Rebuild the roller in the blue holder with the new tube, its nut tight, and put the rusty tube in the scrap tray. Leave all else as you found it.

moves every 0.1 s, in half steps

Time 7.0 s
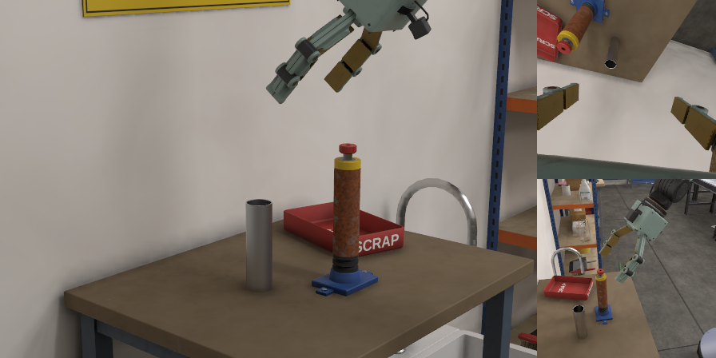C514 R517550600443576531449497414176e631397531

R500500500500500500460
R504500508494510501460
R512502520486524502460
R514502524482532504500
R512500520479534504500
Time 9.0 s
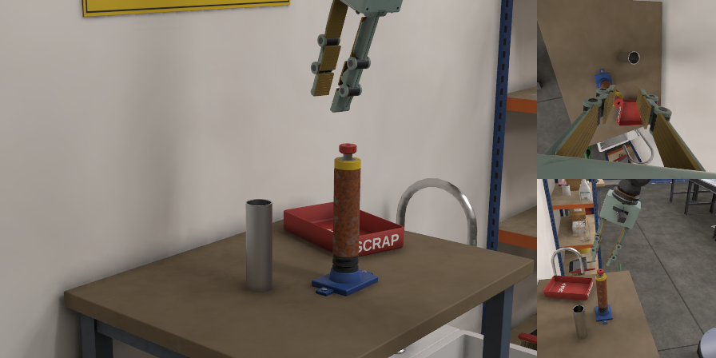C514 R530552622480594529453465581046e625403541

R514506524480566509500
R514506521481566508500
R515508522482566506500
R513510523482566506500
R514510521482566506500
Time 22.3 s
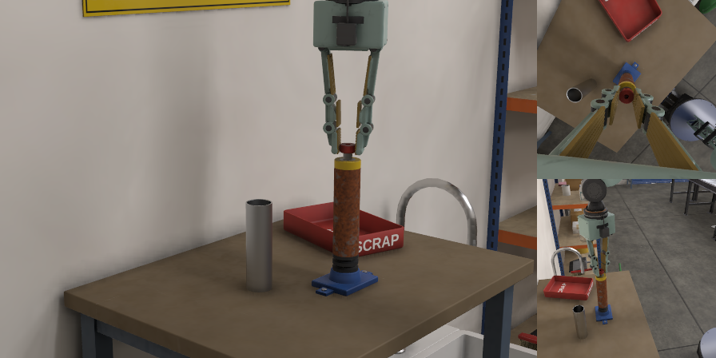C514 R538576634500600500598500478028e611426568

R500500500501420498500
R500500500500420500500
R500500500500418500500
R500500500500420500500
R500500500500420500500
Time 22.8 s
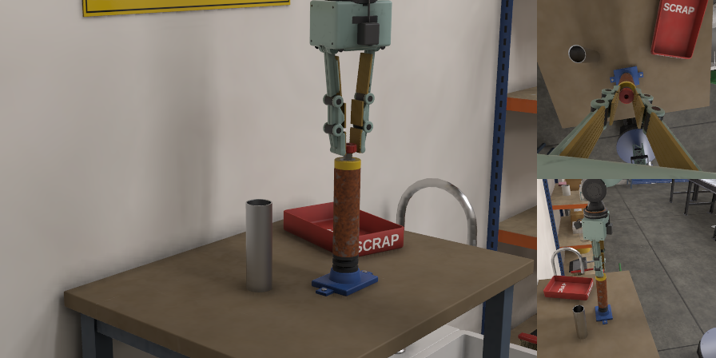C514 R538576634500600500581500558028e611426568

R500500500500420500500
R500500500500420500500
R500500500500420500500
R500500500500420500500
R500500500500420500500
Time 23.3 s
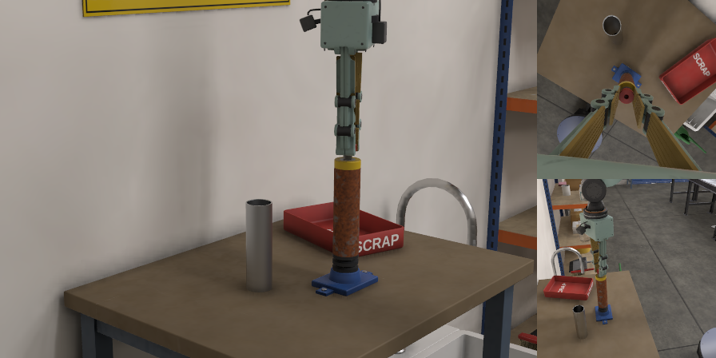C514 R538576634500600500519500598028e611426568

R500500500500420500500
R500500500500418500500
R500500500500418500500
R500500500500420500500
R500500500500420500500
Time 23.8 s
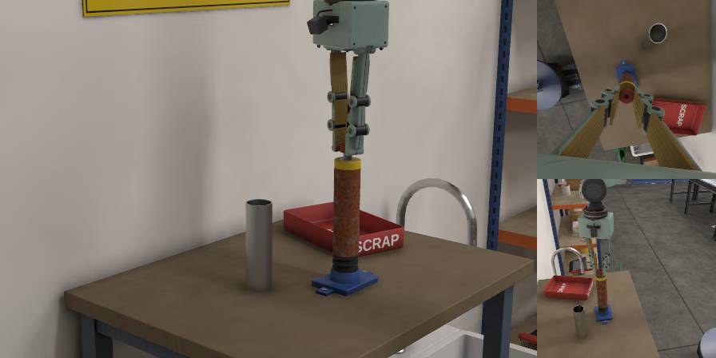C514 R538576634500600500445500583028e611426568

R500500500500420500500
R500498500500420500500
R500498500500420500500
R500496500500420500500
R500496500500420500500
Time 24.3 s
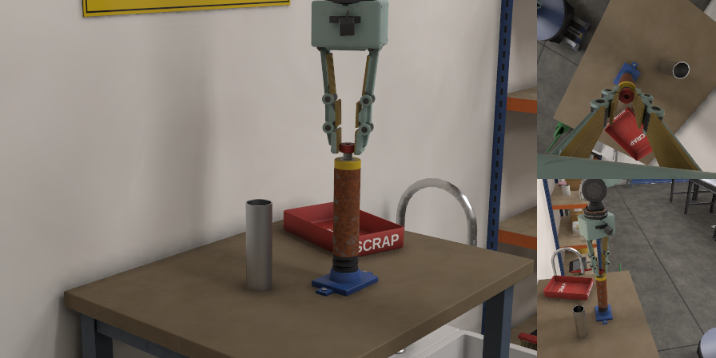C514 R538576634500600500404500529028e611426568

R500496500500420500500
R500494500500420500500
R500494500500420500500
R500494500500420500500
R500494500500430500500
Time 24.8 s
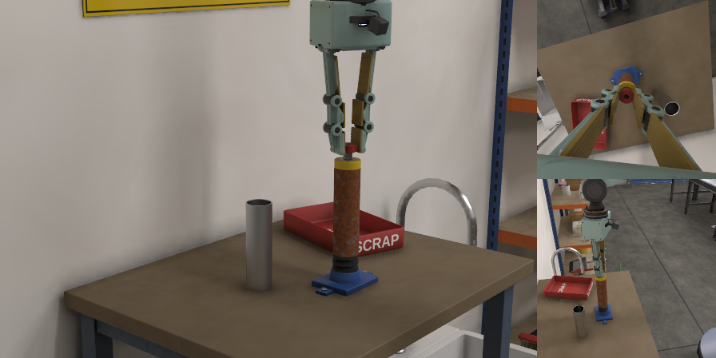C514 R538576634500600500414500449028e611426567

R500494500500460500500
hold
hold
R500496500500514500511
R500498500500530500500
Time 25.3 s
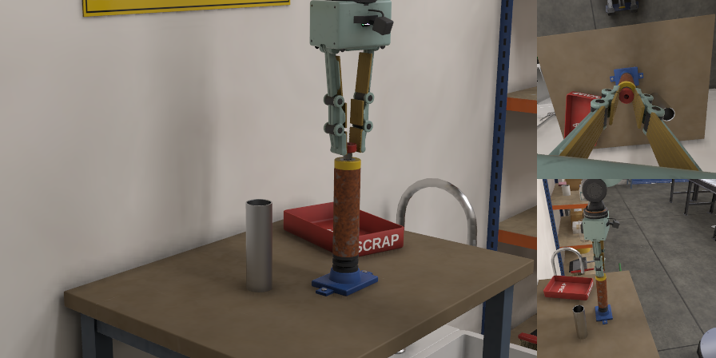C514 R538576634500600500418500443029e611426567

R500500500500552500500
R500502500500572500500
R500502500500580500500
R500500500500580500500
R500502500500580500500
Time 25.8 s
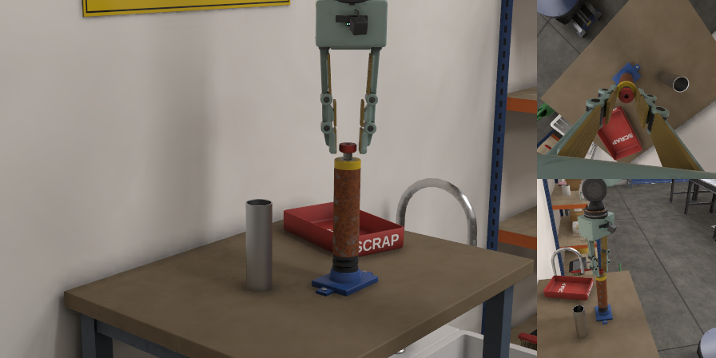C514 R538575634500600500400500504040e611426568

R500502500500580500500
R500500500500580500500
R500500500500580500500
R500500500500580500500
R500500500500580500500
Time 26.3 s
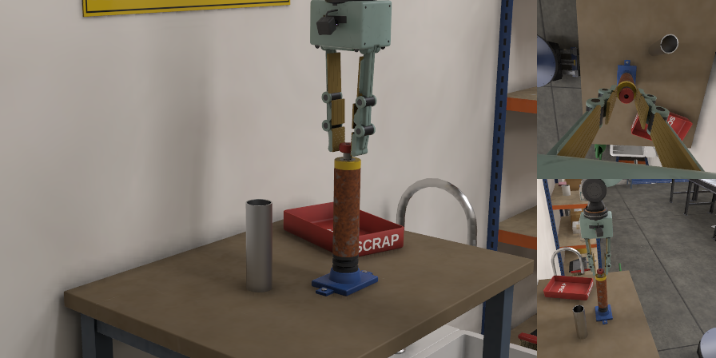C514 R538576634500600500436500577040e611426568

R500500500500580500500
R500500500500580500500
R500500500500580500500
R500500500500580500500
R500500500500580500500
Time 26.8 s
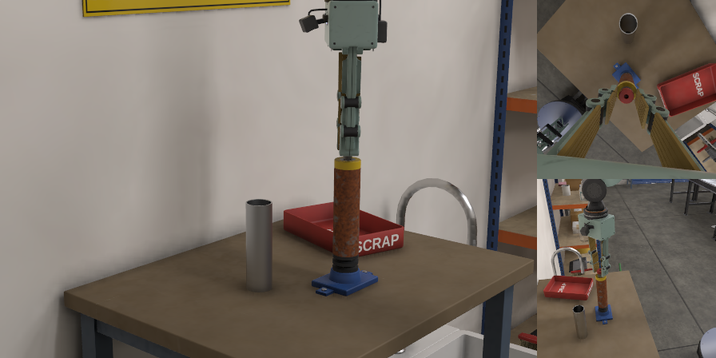C514 R538576634500600500507500600040e611426568

R500500500500580500500
R500500500500580500500
R500500500500580500500
R500500500500580500500
R500500500500580500500
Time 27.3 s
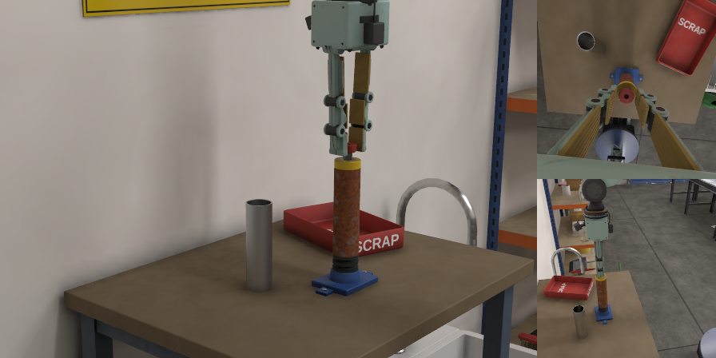C514 R538576634500600500574500567040e611426568

R500500500500580500500
R500500500500580500500
R500500500500580500500
R500500500500580500500
R500500500500580500500
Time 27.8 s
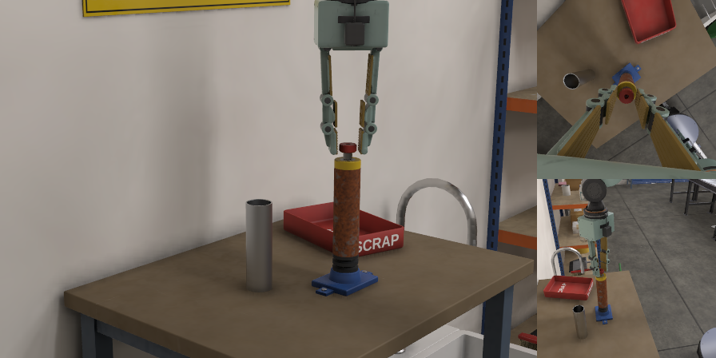C514 R538576634500600500600500505040e611426568

R500500500500580500500
R500500500500580500500
R500500500500580500500
R500500500500580500500
R500500500500580500500
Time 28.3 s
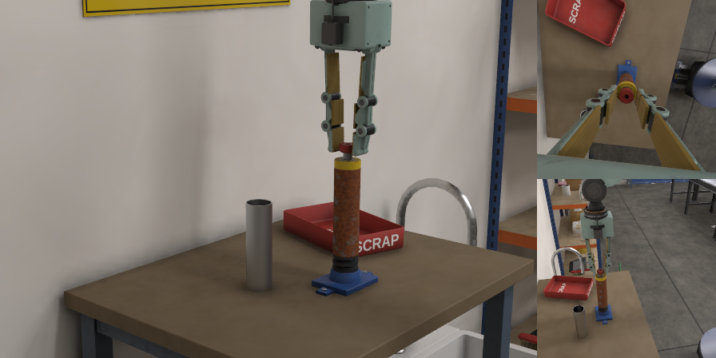C514 R538576634500600500575500434040e611426568

R500500500500580500500
R500500500500580500500
R500498500500580500500
R500498500500580500500
R500500500500580500500
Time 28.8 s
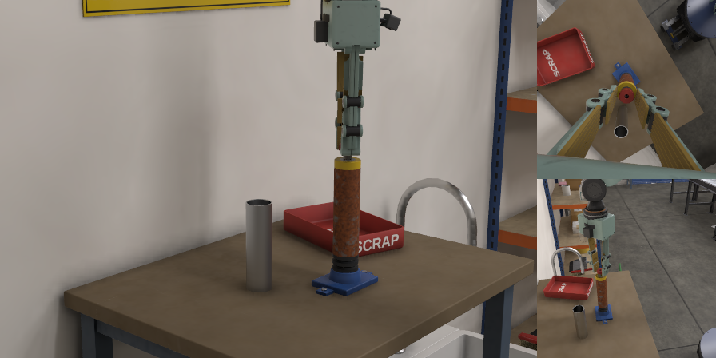C514 R538575634500600500501500400040e611426568

R500502500500580500500
R500500500500580500500
R500500500500570500500
R500500500500540500500
hold
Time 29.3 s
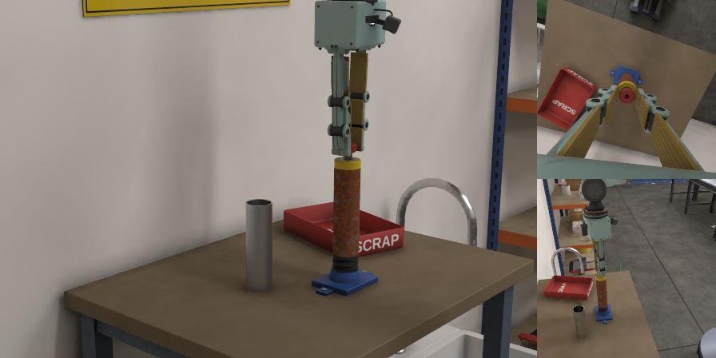C514 R538576634500600500447500415040e611426568

hold
R500500500500486500460
R498500499500470500500
R498500499500446500500
R500498500502428501500
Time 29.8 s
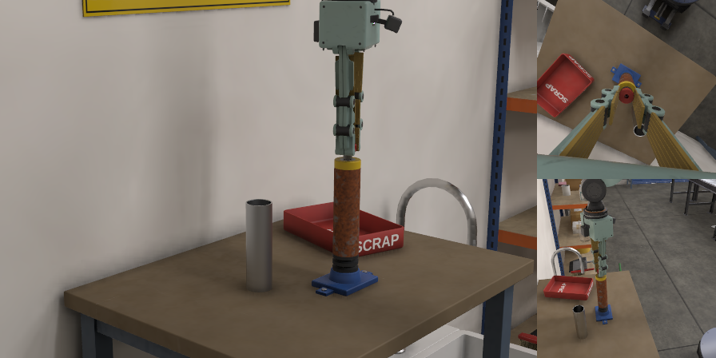C514 R538576634500600500475500403029e611426568

R500498500502420501500
R500500500500420500500
R500498500501420498500
R500498500501420498500
R500498500500420500500
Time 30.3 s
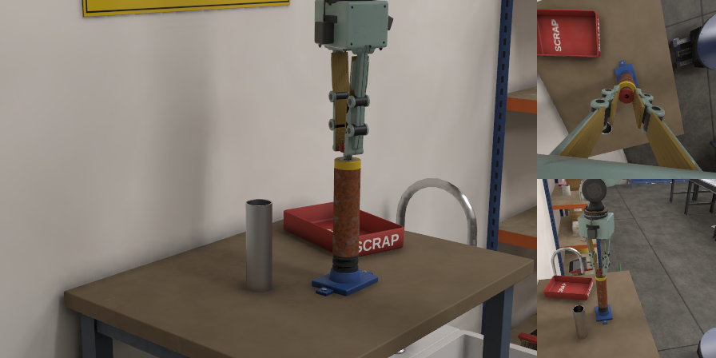C514 R538576634500600500549500413028e611426568

R500498500500418500500
R500498500500418500500
R500498500500420500500
R500498500500420500500
R500498500500420500500
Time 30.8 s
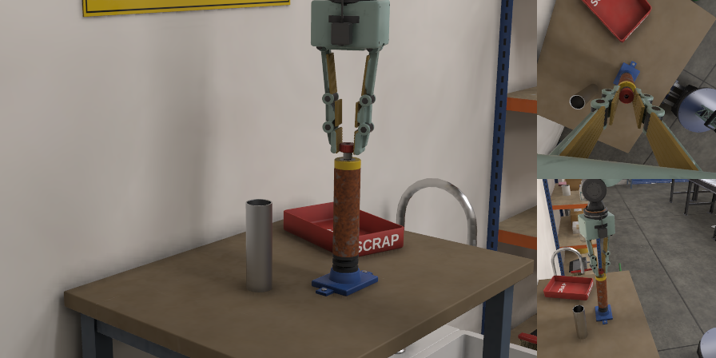C514 R538576634500600500596500471028e611426568

R500498500500420500500
R500498500500420500500
R500498500500420500500
R500498500500420500500
R500498500500420500500
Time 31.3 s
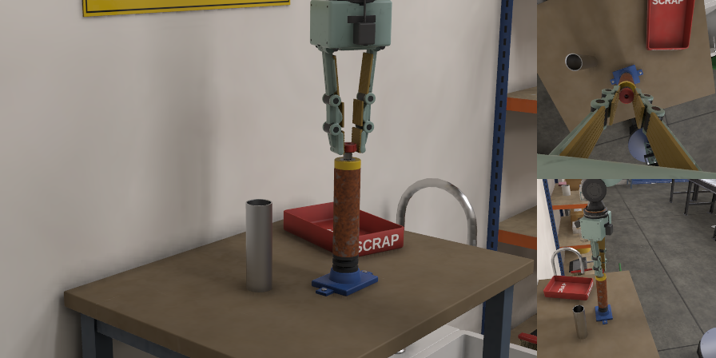C514 R538576634500600500589500545028e611426568

R500498500500420500500
R500498500500420500500
R500498500500418500500
R500500500500420500500
R500498500500420500500
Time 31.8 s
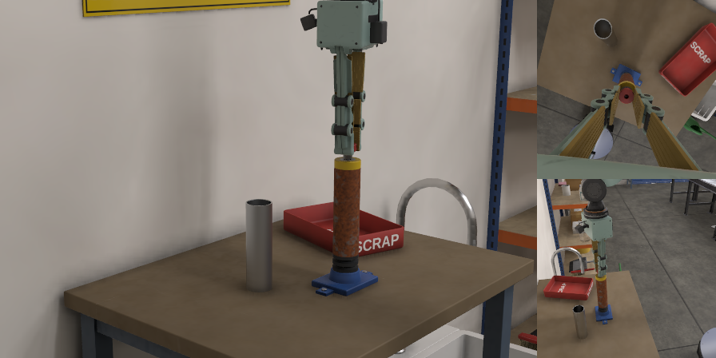C514 R538576634500600500533500594028e611426568

R500498500500420500500
R500498500500420500500
R500498500500418500500
R500498500500418500500
R500498500500420500500
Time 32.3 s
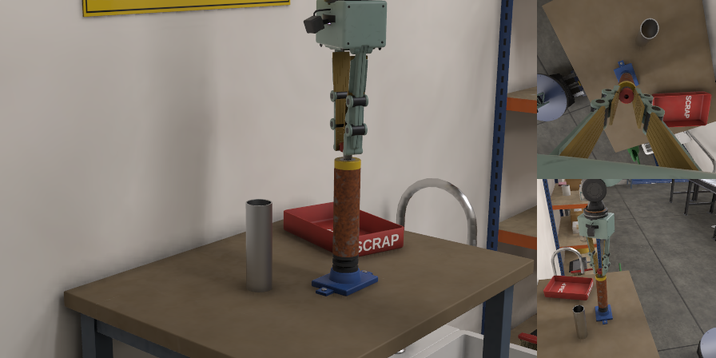C514 R538576634500600500458500591028e611426568

R500498500500420500500
R500498500500420500500
R500498500500420500500
R500498500500420500500
R500496500500420500500
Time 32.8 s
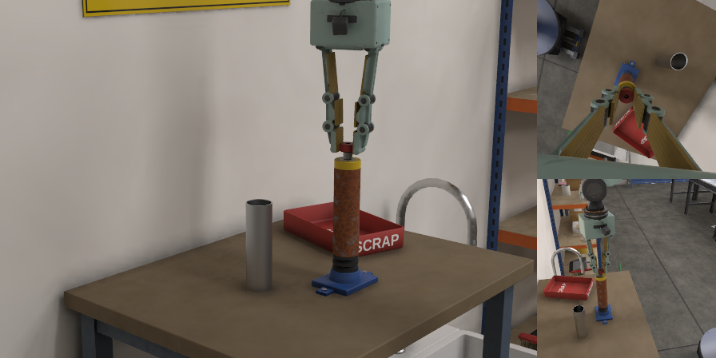C514 R538575634500600500407500537028e611426568

R500496500500420500500
R500494500500420500500
R500494500500420500500
R500494500500420500500
R500494500500418500500
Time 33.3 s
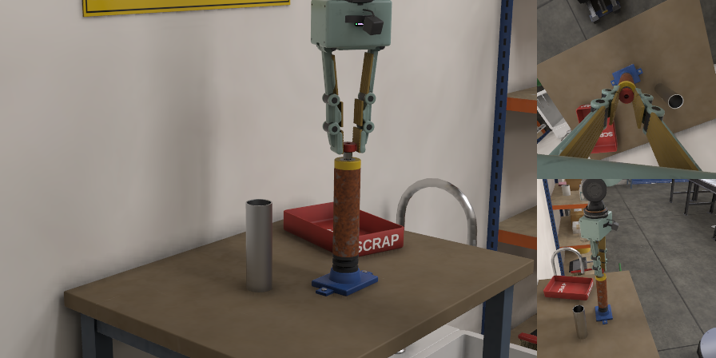C514 R538575634500600500407500463028e611426567

R500494500500428500500
R500494500500460500500
hold
hold
R500496500500514500511
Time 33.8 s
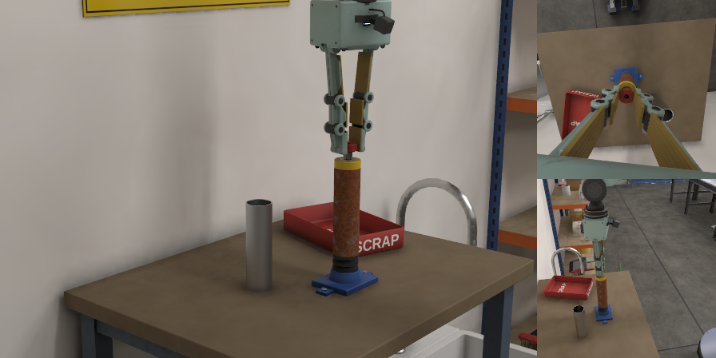C514 R538575634500600500419500441028e611426568

R500498500500530500500
R500500500500552500500
R500500500500572500500
R500502500500580500500
R501500498500580500500
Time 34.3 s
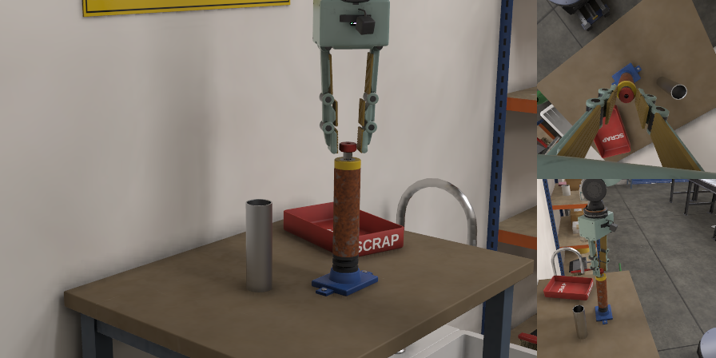C514 R538575634500600500400500496039e611426568

R501502498500580500500
R500502500500580500500
R500500500500580500500
R500500500500580500500
R500500500500580500500
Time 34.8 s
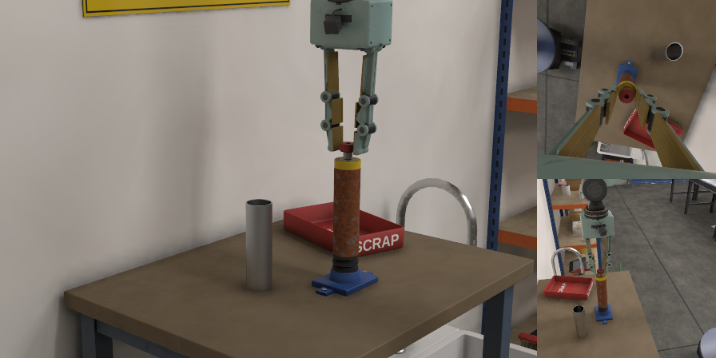C514 R538575634500600500425500566039e611426567

R500500500500580500500
R500500500500580500500
R500500500500580500500
R500500500500580500500
R500500500500582500500
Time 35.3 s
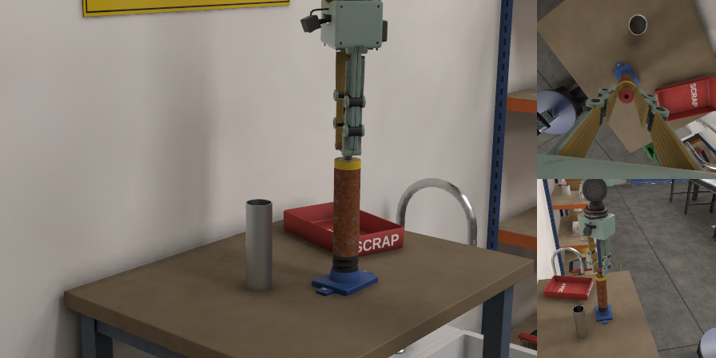C514 R538575634500600500492500600039e611426567

R500500500500580500500
R500500500500580500500
R500500500500580500500
R500500500500580500500
R500500500500580500500
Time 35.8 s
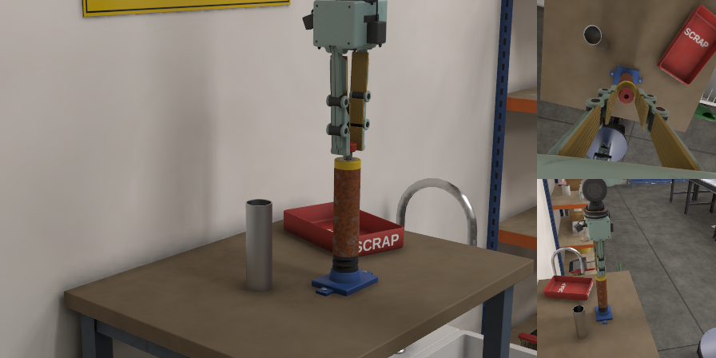C514 R538575634500600500563500578039e611426567

R500500500500580500500
R500498500500580500500
R500500500500580500500
R500500500500580500500
R500500500500580500500
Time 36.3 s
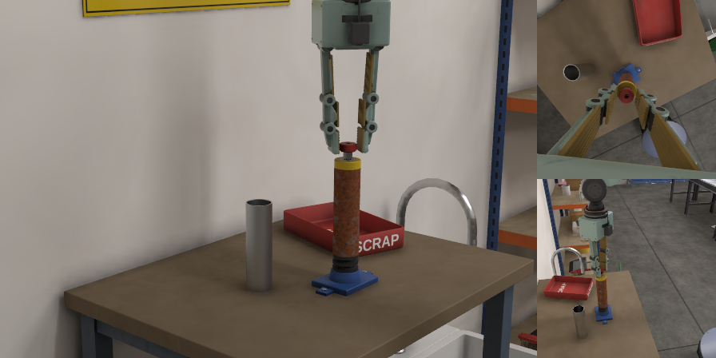C514 R538575634500600500599500512039e611426567

R500500500500580500500
R500500500500580500500
R500500500500580500500
R500500500500580500500
R500500500502580501500
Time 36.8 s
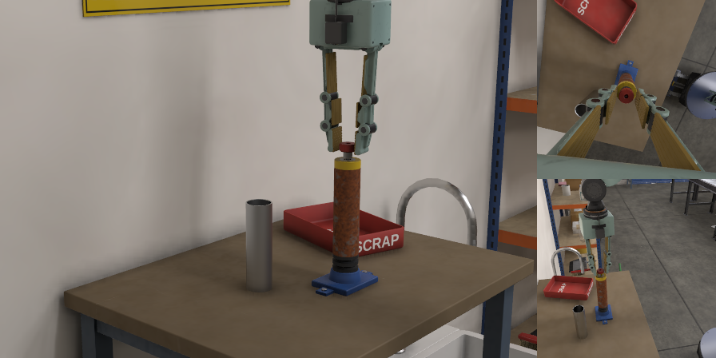C514 R538575634500600500580500440040e611426568

R500500500502580501500
R500500500500580500500
R500500500500580500500
R500500500500582500500
R500498500500580500500
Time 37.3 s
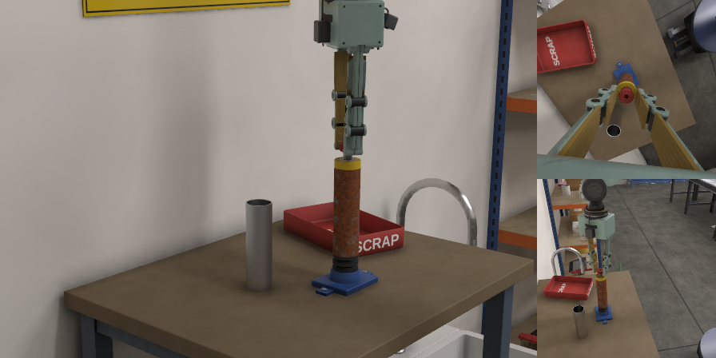C514 R538575634500600500516500401039e611426567

R499500502500580500500
R500502500500580500500
R500500500500580500500
R500500500502570501500
R500500500502540501500
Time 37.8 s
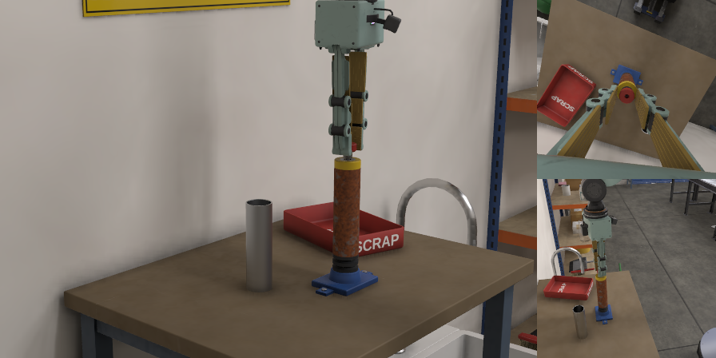C514 R538575634500600500453500412040e611426568

R498500499500512500500
R500500500
hold
R500498500500496500461
R500498500500484500500
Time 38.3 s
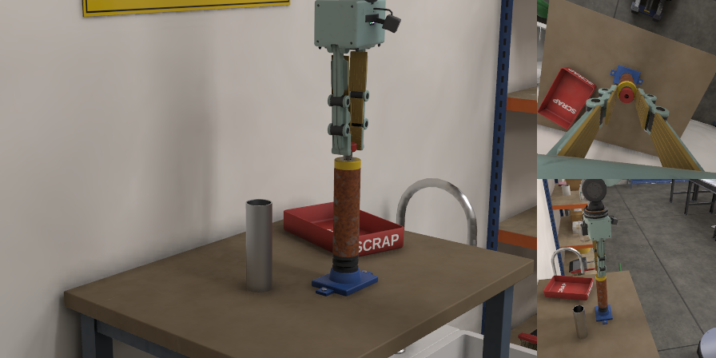C514 R538575634500600500450500413037e611426567

R500500500500466500500
R500500500500444500500
R500500500500428500500
R500500500500420500500
R500500500500418500500
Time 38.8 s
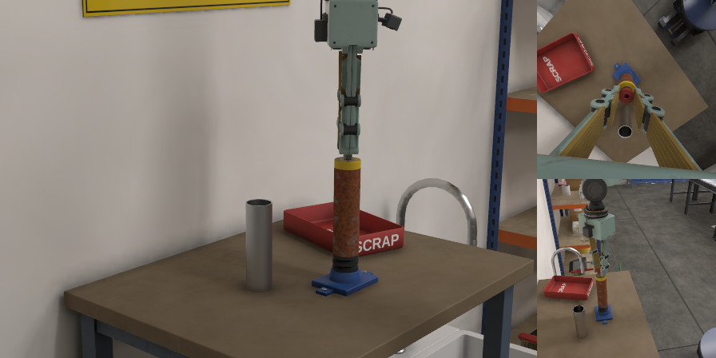C514 R538575634500600500508500400028e611426567

R500500500500418500500
R500500500500420500500
R500500500500420500500
R500500500500420500500
R500500500500420500500
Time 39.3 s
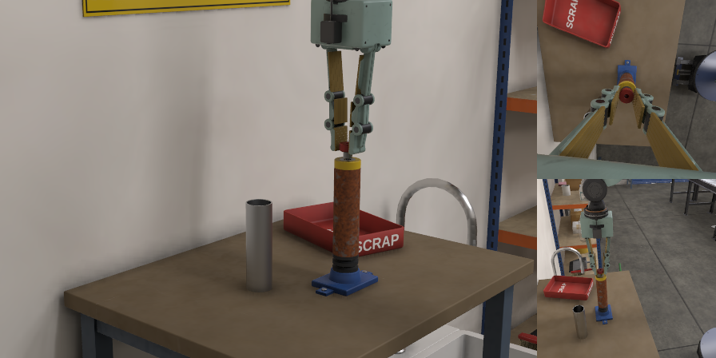C514 R538575634500600500575500434028e611426567

R500500500500420500500
R500500500500420500500
R500500500500420500500
R500500500500420500500
R500500500500420500500
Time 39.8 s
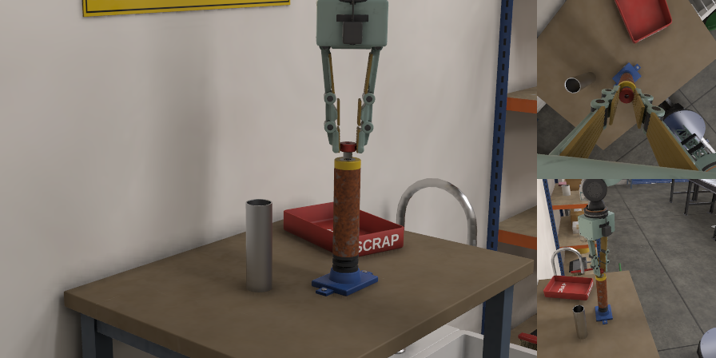C514 R538575634500600500600500504028e611426567

R500500500500418500500
R500500500500418500500
R500500500501420498500
R500500500501420498500
R500500500500420500500
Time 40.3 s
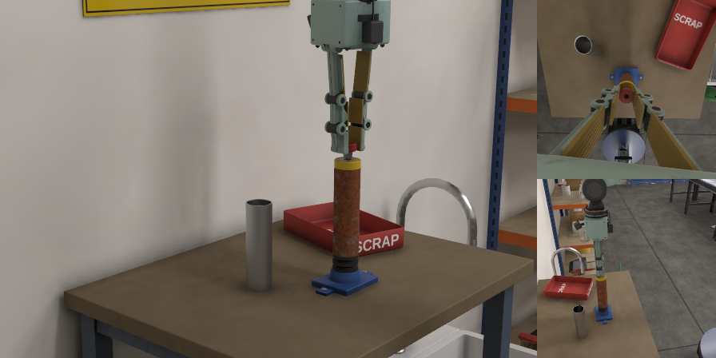C514 R538575634500600500569500572028e611426567

R500500500500420500500
R500500500500420500500
R500500500500420500500
R500500500500420500500
R500500500500420500500
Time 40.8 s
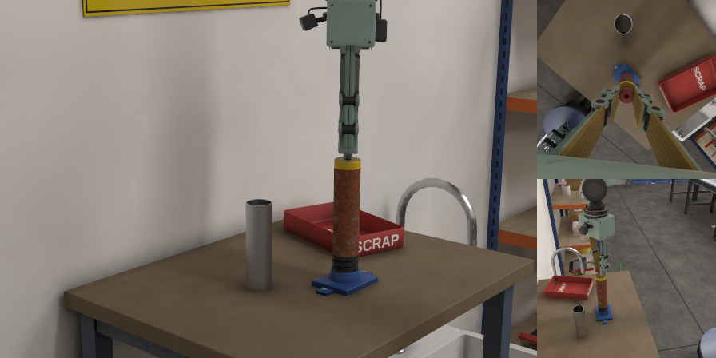C514 R538575634500600500508500600028e611426568

R500500500500420500500
R500500500500418500500
R500500500500418500500
R500500500500420500500
R500500500500420500500
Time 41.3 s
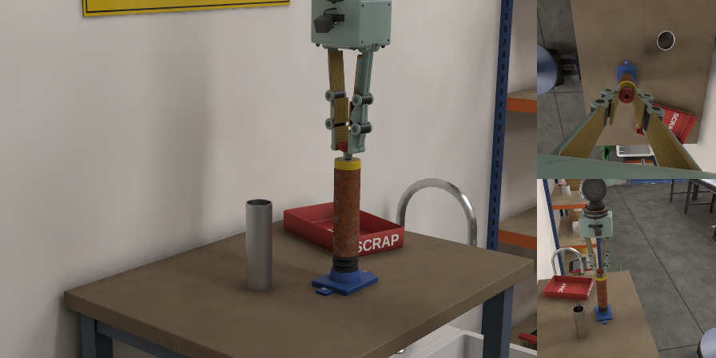C514 R538575634500600500431500572028e611426568

R500500500500420500500
R500500500500420500500
R500498500500420500500
R500498500500420500500
R500496500500420500500
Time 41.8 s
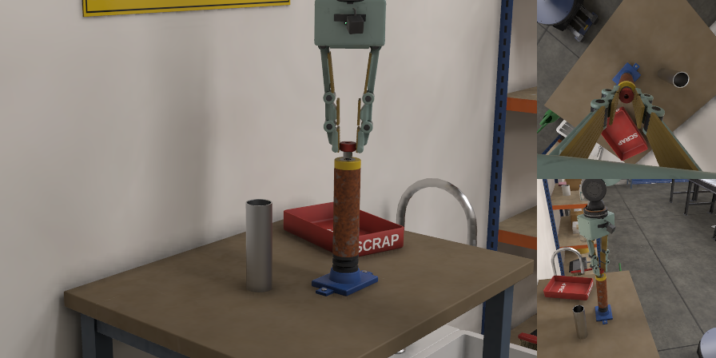C514 R538575634500600500400500504028e611426568

R500496500500418500500
R500494500500420500500
R500494500500420500500
R500494500500436500500
R500494500500468500500
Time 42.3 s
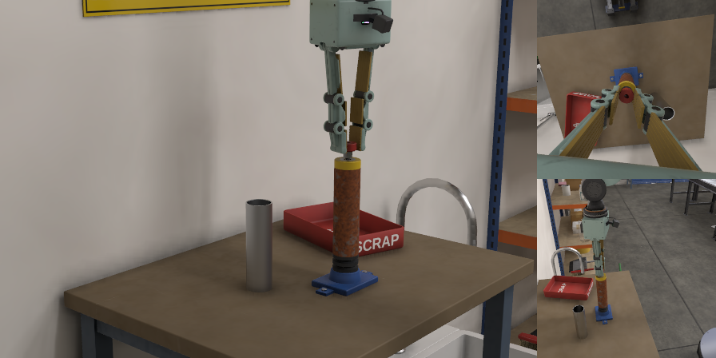C514 R538575634500600500419500441028e611426567

R500494500500490500500
hold
hold
R500498500500514500510
R500500500502532501500
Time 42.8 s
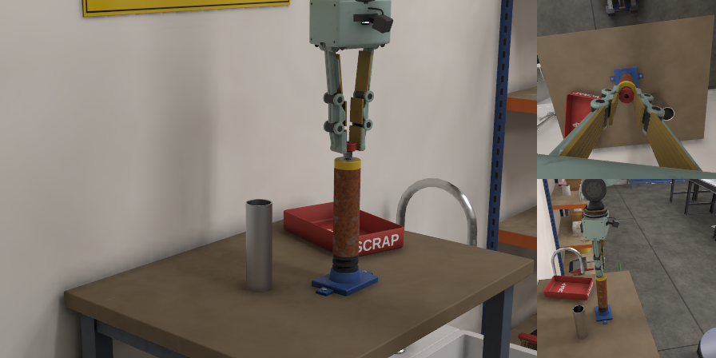C514 R538575634500600500416500446029e611426568

R500500500500554500500
R501502498500572500500
R500504500500580500500
R500500500500580500500
R500500500500580500500
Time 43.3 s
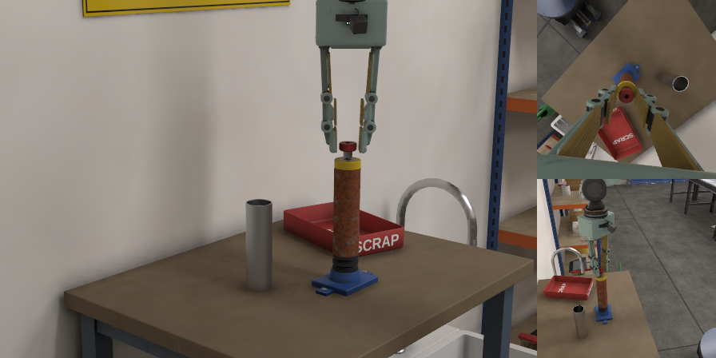C514 R538575634500600500401500512039e611426567

R500500500500582500500
R500500500500582500500
R500500500500580500500
R500500500500580500500
R500500500500582500500
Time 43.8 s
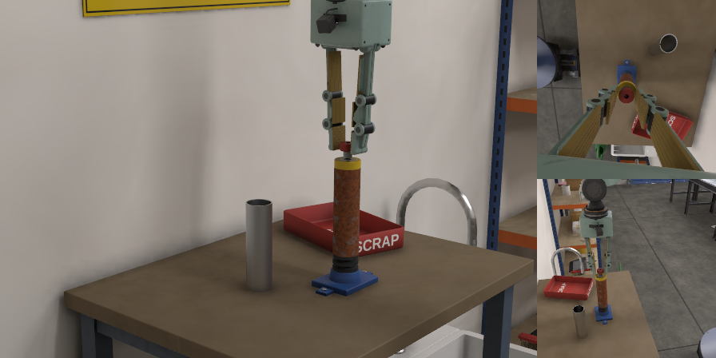C514 R538575634500600500437500578039e611426567

R500500500500582500500
R500500500500582500500
R500500500500580500500
R500500500500580500500
R500500500500582500500
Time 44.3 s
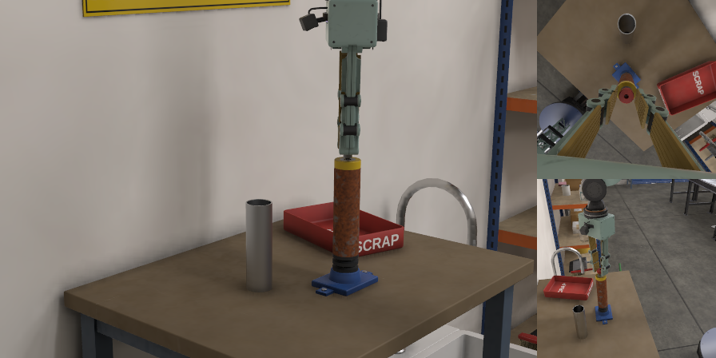C514 R538575634500600500510500600039e611426567

R500500500500582500500
R500500500500580500500
R500500500500580500500
R500500500500582500500
R500500500500582500500
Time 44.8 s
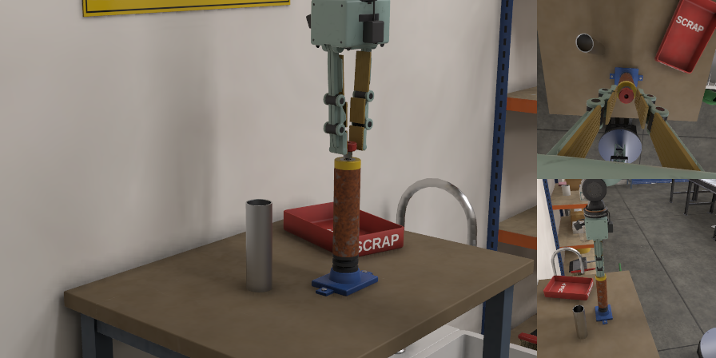C514 R538575634500600500577500564039e611426567

R500500500500580500500
R500500500500580500500
R500500500500582500500
R500500500500582500500
R500500500500582500500
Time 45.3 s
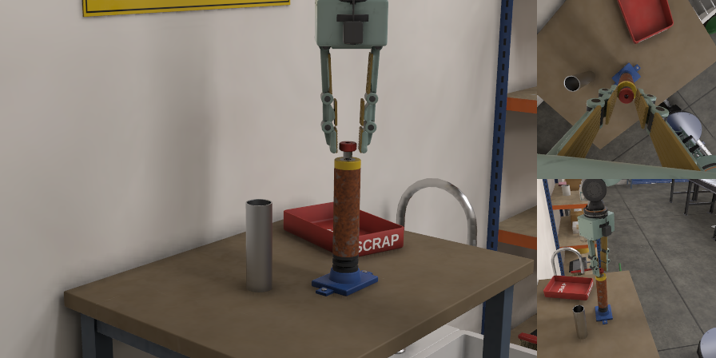C514 R538575634500600500600500492039e611426567

R500500500500580500500
R500500500500580500500
R500500500500582500500
R500500500500582500500
R500500500500580500500
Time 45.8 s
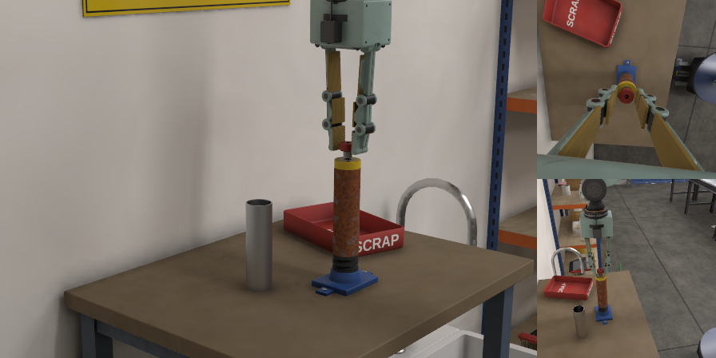C514 R538575634500600500566500425039e611426568

R500500500500580500500
R500500500500582500500
R500500500500582500500
R500500500500566500500
R500500500502534501500
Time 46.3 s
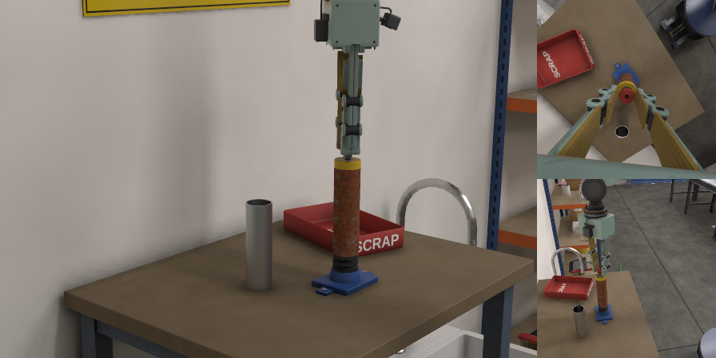C514 R538575634500600500504500400039e611426568

hold
hold
hold
R500500500498486499461
R500500500498468499500
